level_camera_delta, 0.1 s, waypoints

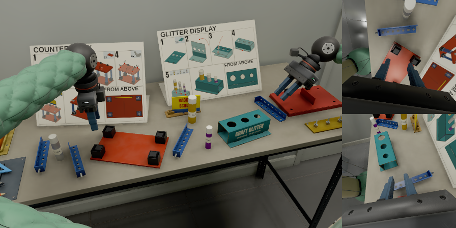R 384 582 881, -65 74 -20, -30 0 96, 27. L -253 542 699, 0 100 0, -12 0 99, 47. Camera 679, -2 60 80, 100 3 0

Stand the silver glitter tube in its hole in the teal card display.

R500500500500500500500 L440499489500497500497
